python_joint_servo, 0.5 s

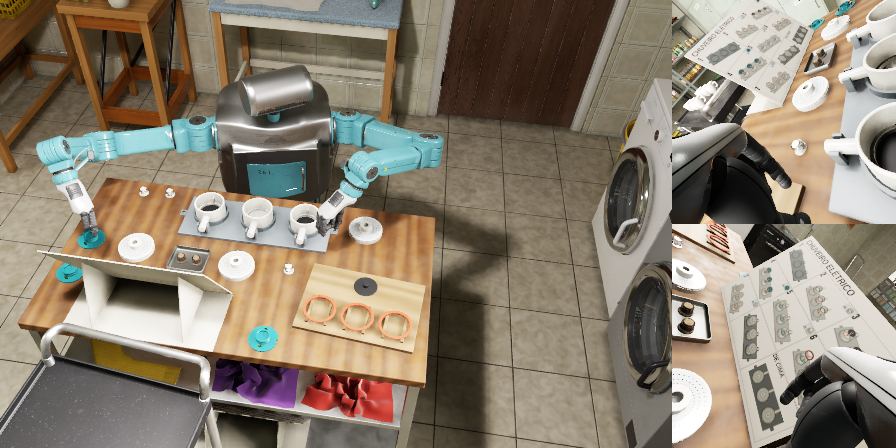R joints 118 81 -58 79 100 -94 -24, 531 -521 151, 0 0 -100, 90 43 0, 34, tips 15 13 124, 15 80 125, 7 44 74. L joints 126 51 -81 108 104 -69 3, 556 143 103, -1 -1 -100, -55 84 0, 17, tips 15 -24 124, 15 -69 125, 6 -43 73. Torso joints 84. Base. Camera 1805 5 1418, -69 9 -72, 10 99 2
right.servo_j([2.059, 1.408, -1.020, 1.370, 1.747, -1.638, -0.412])
right.gripper.move(0.034)
right.move_thumb(0.015, 0.013, 0.124)
right.move_index(0.015, 0.080, 0.125)
right.move_middle(0.007, 0.044, 0.074)
left.servo_j([2.196, 0.883, -1.418, 1.881, 1.809, -1.201, 0.058])
left.gripper.move(0.017)
left.move_thumb(0.015, -0.024, 0.124)
left.move_index(0.015, -0.069, 0.125)
left.move_middle(0.006, -0.043, 0.073)
torso.move(0.084)
base.move(0.000, 0.000, 0.000)

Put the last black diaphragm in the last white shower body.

right.move_middle(0.007, 0.044, 0.075)
left.servo_j([2.117, 0.768, -1.377, 1.371, 1.861, -1.294, -0.358])
left.move_middle(0.006, -0.044, 0.074)
